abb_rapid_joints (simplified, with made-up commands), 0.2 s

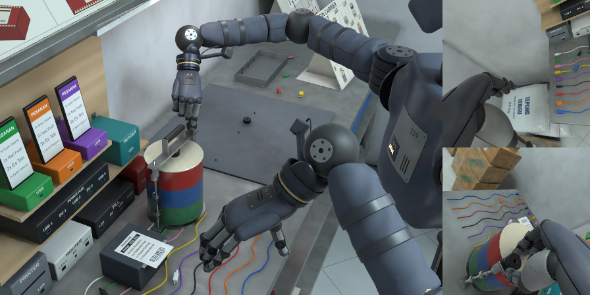R joints 90 65 -93 77 133 -77 -85, 535 -346 230, 7 10 -99, 0 99 11, 10, tips 14 30 124, 15 66 125, 7 45 63, -10 43 56, -22 42 51. L joints 75 61 -42 124 71 -102 50, 475 270 375, 0 0 -100, -100 0 0, 96, tips 15 12 123, 21 -106 124, 4 -106 125, -13 -107 122, -28 -104 102. Torso joints 787. Base. Camera 574 861 973, -8 -82 -56, -100 8 2
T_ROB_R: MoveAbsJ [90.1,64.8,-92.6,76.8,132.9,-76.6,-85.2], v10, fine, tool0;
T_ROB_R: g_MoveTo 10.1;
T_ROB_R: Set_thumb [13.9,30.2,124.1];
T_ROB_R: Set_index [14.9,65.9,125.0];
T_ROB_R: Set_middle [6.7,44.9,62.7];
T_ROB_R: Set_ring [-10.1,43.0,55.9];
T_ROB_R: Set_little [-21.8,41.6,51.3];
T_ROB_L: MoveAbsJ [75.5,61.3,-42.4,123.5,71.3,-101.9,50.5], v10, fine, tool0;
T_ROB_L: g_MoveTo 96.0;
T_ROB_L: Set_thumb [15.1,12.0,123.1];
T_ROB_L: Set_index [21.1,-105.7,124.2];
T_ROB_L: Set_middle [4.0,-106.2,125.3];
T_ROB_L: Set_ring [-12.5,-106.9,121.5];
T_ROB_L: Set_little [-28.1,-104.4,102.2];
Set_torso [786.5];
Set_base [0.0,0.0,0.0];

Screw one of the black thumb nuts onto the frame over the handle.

T_ROB_R: MoveAbsJ [93.0,72.9,-96.9,89.2,128.1,-57.9,-60.4], v300, fine, tool0;
T_ROB_R: g_MoveTo 0.0;
T_ROB_R: Set_thumb [16.1,44.5,120.0];
T_ROB_R: Set_index [16.8,51.5,120.9];
T_ROB_R: Set_ring [-10.2,43.3,55.6];
T_ROB_R: Set_little [-21.1,40.8,52.1];
T_ROB_L: MoveAbsJ [75.8,61.4,-42.8,123.4,71.3,-101.7,50.5], v10, fine, tool0;
